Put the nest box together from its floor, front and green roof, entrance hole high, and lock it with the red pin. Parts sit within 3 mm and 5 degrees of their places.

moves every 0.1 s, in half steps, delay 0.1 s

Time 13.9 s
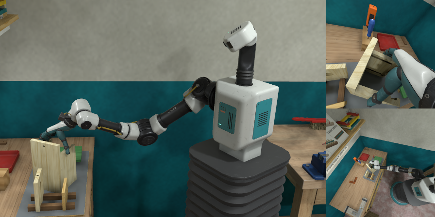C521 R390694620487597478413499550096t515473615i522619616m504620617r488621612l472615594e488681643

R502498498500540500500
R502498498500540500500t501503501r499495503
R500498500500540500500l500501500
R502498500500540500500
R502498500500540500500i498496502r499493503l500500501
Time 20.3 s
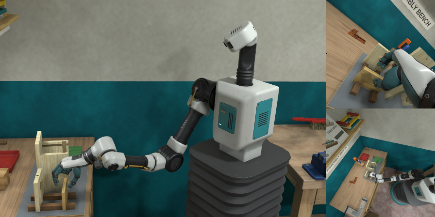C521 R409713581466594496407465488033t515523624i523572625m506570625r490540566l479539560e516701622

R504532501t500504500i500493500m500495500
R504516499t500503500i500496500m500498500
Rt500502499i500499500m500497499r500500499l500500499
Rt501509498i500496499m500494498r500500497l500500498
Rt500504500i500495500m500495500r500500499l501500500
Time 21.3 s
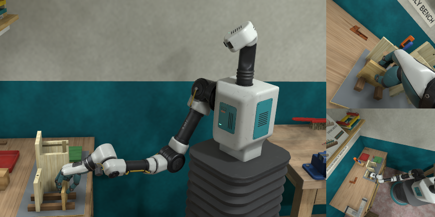C521 R409719582466594496407465488010t515534624i523559625m506559625r490540565l479539559e517702622

Ri499492497m500490496r500500497l501501497
R502494500500500500500t502517494r500500497
Rr500500497l501501498
Rr500500497l500500498
R502496500
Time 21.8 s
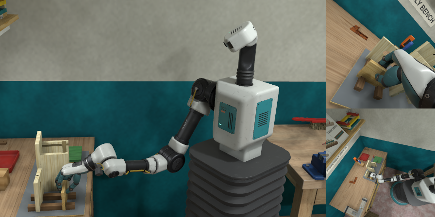C521 R409719582466594496407466488008t515535624i524558625m507558625r490540559l479540554e517702622

R502494500r500501497l500500498
R502484500
R502470500
R504452499502498500500r500501499l500501499
R511444502506496501500
R528448507516486501500
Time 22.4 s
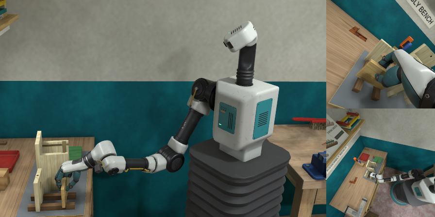C521 R409711582466594497407466487008t516535624i523558625m507557625r490541557l478541552e515701622

R547466511528476498500m499492496r499501499l500501499
R560480514541468500500
R562488516545462501500
R559496519546458503500
R551500522546456505500
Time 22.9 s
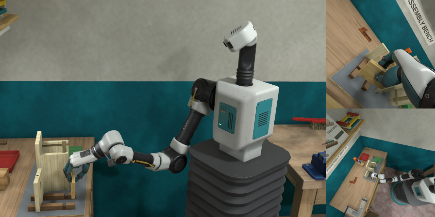C521 R422707586463591517416474453008t516535624i523558624m506557625r490542556l478542551e522704623

R546506525546456505500
R540506527546456505500
R537508529546456505500
R533510530544456507500t500518494m499493497r500501500
R529512533544456507500
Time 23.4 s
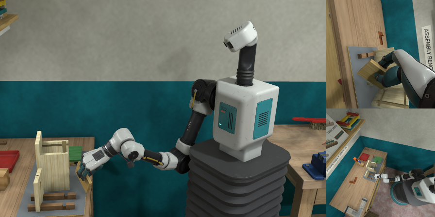C521 R431709594449579534441496419008t516535624i523558624m506557625r490542556l478542551e529707631

R526512536544456505500
R522514536544456505500
R518514537544456505500
R516516538544454505500
R513514536546454503500
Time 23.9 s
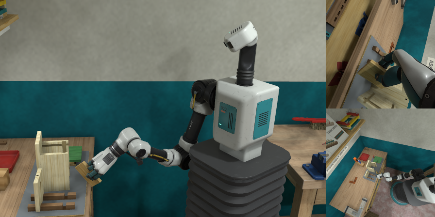C521 R434712602433564537470523407008t516535624i523558624m506557625r490543556l478542551e532707644

R512514536545456501500
R510514537543456501500
R506516540543454501500
R504514540543454501500
R502514538543456501500
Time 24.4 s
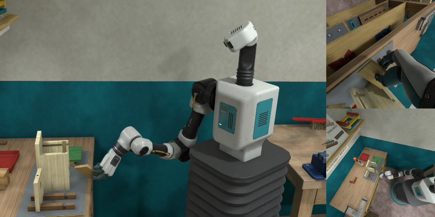C521 R436716612418549529504556418008t516535624i523558624m506557625r490543556l478542551e531704659

R497512537543456499500t499518493i499493498
R493512536543454499500
R491510537545454499500
R489510537543454499500
R485508538542454497500
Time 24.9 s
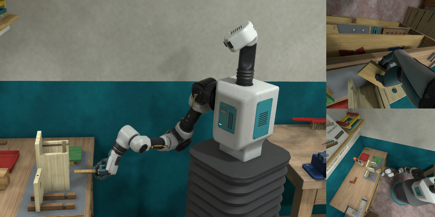C521 R434719621409541510532583455008t515535624i524558625m506557625r490543556l478542551e527698672

R479508539542454497500
R475506538540454498500
R472506534536456497500
R469504529532462496500
R467504517524472497500
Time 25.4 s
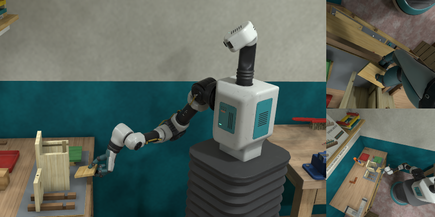C521 R427722630410543489543590498008t515535624i524558625m506558625r490543556l478542551e520689681

R467500507514484499500
R480498500506492499500
R491496498
hold
hold
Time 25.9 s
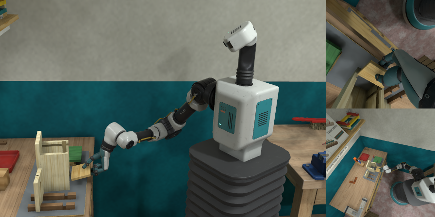C521 R423722631412545485544589507008t515535624i524558625m506558625r490543556l478542551e517689678

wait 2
R502498498
hold
R499498496
hold
R502498498
hold
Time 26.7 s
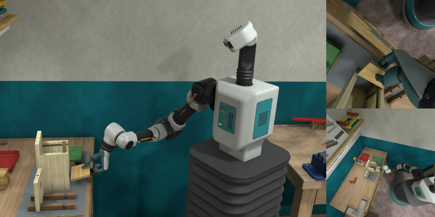C521 R423723630412545485544589507008t515535624i524558625m506558625r490543556l478542551e517690678

hold
R497494496502500502500
R493494495
R491494496502500502500
R491496496
R495496495
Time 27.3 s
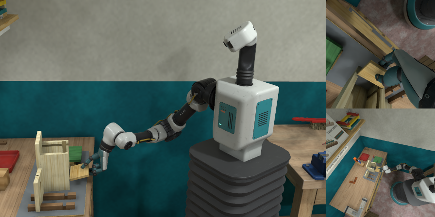C521 R421722630411544486544590508008t515535624i524558625m506558625r490543556l478542551e516691675

R499496494500498500500
R497496496500494500500
R496496501500492500500
R496492503500494502500
R498490502499498506500
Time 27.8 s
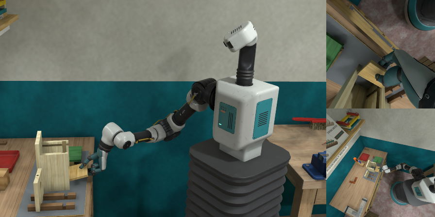C521 R420722630412544482543590510007t515535624i524558625m506558625r490543556l478542551e515690676

R498500500497500515500
R498512498497500523500
R497520496495500527500t502518493
R495518497495498526500
R496512499497498517500
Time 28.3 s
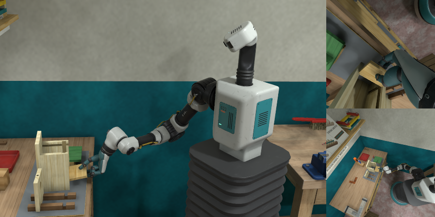C521 R418724630406526480526596506007t515536624i524558625m506558625r490543556l478542551e522693677

R500504498
hold
hold
R491500496500502502500
R483502495499502504500
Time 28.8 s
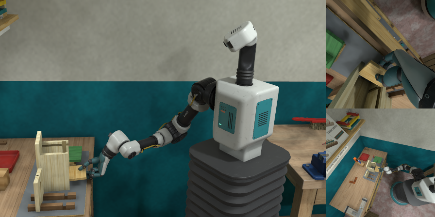C521 R418725629405524480523597506007t515536624i524558625m506558625r490543556l478542551e524694676

R478500492i498492497
R478498494498500502500
R478496494
R481498496
R487498497
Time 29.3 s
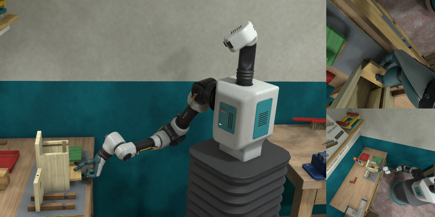C521 R412725628404522481522598505007t515536624i523558625m506558625r490543556l478542551e521695672

hold
hold
R502496498
hold
R491496496t501516494i499493497m500493497
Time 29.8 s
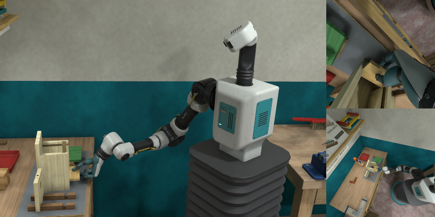C521 R411725628404522481522597505007t515536624i523558625m506558625r490543556l478542551e520696671

R470498492t501514495i499494498m500494498
R453498489t501513495
R449498488i499495498
R451496490502498491500t501512496m500494497
R457494490506498478500t501511496
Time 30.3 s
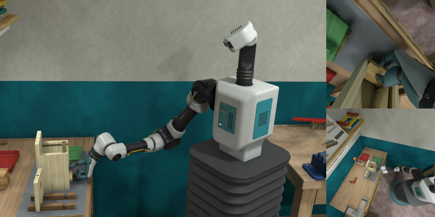C521 R400726626405526480525597506008t515536624i523558625m506558625r490543556l478542551e513696662

R463492491506500470500
R468492492506502470500m500495498
R472494493504500481500
R476496495501500496500t501510497
R485498497
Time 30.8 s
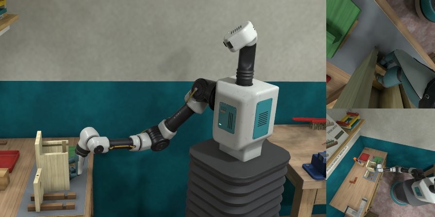C521 R393725624410540481539592509008t515536623i523559625m507559626r490543556l478542551e501692652

R493498497499500504500
hold
hold
hold
hold
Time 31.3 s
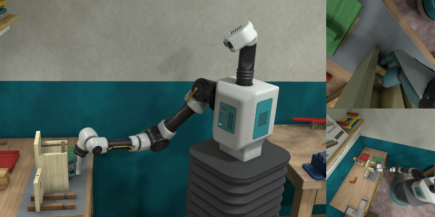C521 R392725624410539481538592509009t515536623i523560625m507559626r490543556l478542551e501692651

Rt501508498i500495499
Rt500503499i500498499m500498499
Rt500499500i500501500m500501500
Rt500497500i499503500m500503500
Rm500503500
Ri500502500
Ri501500500
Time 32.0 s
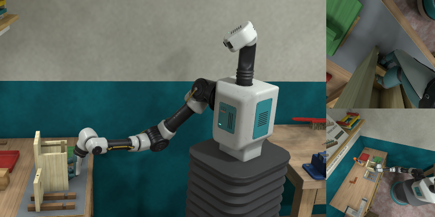C521 R392725624410539481538592509015t515532623i523563625m507562626r490543556l478542551e501692651

R515492501
R532488506
R540478508m500503500r500499502l500499501
R540466508t500499500i500501500r500497503l501498503
R536452505r500498503
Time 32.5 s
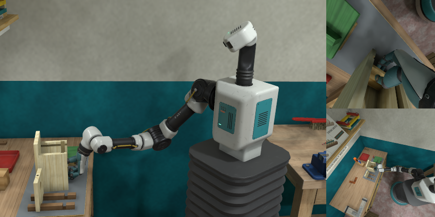C521 R399721626410539481538592509018t515532623i523563625m507565626r490541558l478540553e505692658

R532442506m500500499l501499503
R527432505t500498501r500500502l500499504
R527424503i500501500m500499499r500500502
R525420503r500500502l500500504
R525420503r500500502l501500502
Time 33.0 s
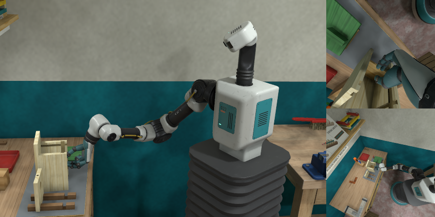C521 R406704627410539481538592509020t514530624i523564625m507565625r490540562l478539558e504687668

R525420503r500500502l501500502
R525420503r500500502
R525420503r500500502
R523420503r500500502
R521430502r500500502
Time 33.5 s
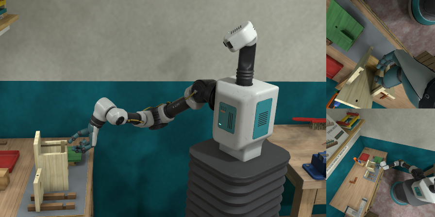C521 R411686628410539481538592509020t514530624i523564625m507565625r490540565l479539559e499674680

R516446501
R510468500
hold
R502494498
hold
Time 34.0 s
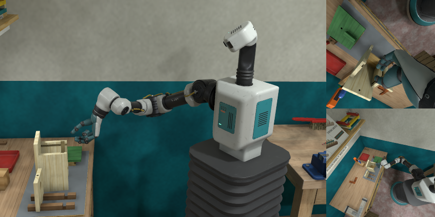C521 R413680629410539481538592509020t514530624i523564625m507565625r490540566l479539560e497665686

hold
B502499500
B510494499
B522488498
B532482498
B535480498
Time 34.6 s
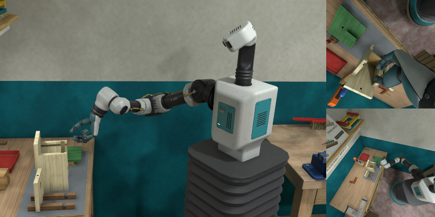C521 R408679629409538481537592509020t514530624i523564625m507565625r490540566l479539560e489666684

B533481498
B524486498
B512493499
hold
R516488501
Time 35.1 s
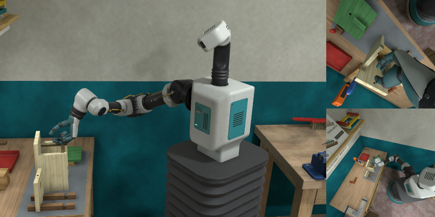C521 R391681627410539482538592509020t514530624i523564625m507565625r490540566l479539560e477664685

hold
hold
hold
hold
hold
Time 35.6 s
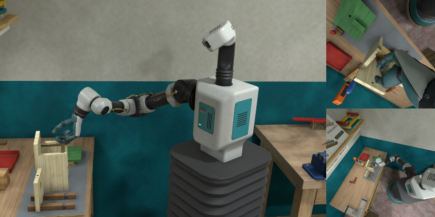C521 R392681627410539482538592509020t514530624i523564625m507565625r490540566l479539560e477666684

hold
R504490491491510498500t501496500i500504500m499504500
R503488485480524494500t501487500i500513500m499513500
R498484474466542493500t500487500
R497482466458554493500
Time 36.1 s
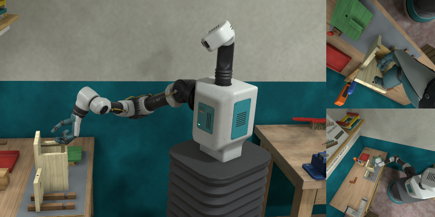C521 R392679626409540490541591492041t515519624i523575625m506575625r490540566l479539560e476670678

R495482458454560494500
R495484456456562495500
R497490456458564495500
R499492455458564493500
R498496453457564491500
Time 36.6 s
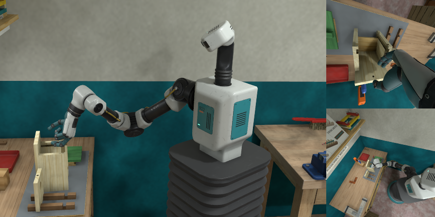C521 R391677618413546519530578445046t515516624i523577625m506577625r490540566l479539560e472683654

R498498453457564491500
R496502454457564489500
R496504454457564489500
R494508454455564489500
R492510455455564489500
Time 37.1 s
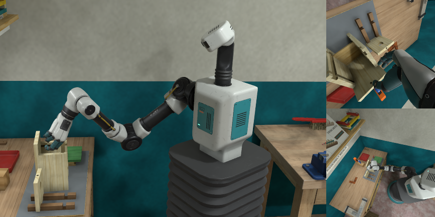C521 R390679606439567541492546412046t515516624i523577625m506577625r490540566l479539560e471685634

R488512455457564489500
R487514458457564489500
R487518458457564491500
R485518460459566492500
R485522460462566494500
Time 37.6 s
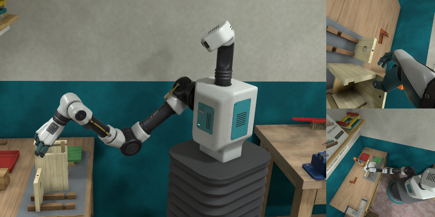C521 R388684597466585539451519415046t515516624i523577625m506577625r490540566l479539560e471684623

R485524460462568496500
R488526462463568498500
R490528461465570497500
R492532461464570495500
R492532463464566493500
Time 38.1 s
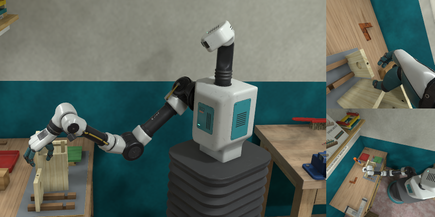C521 R385692586491597521409500459046t515516624i523577625m506577625r490540566l479539560e474685613

R494528471470556494500
R496520480476542495500
R500510490487522497500
hold
R504496499
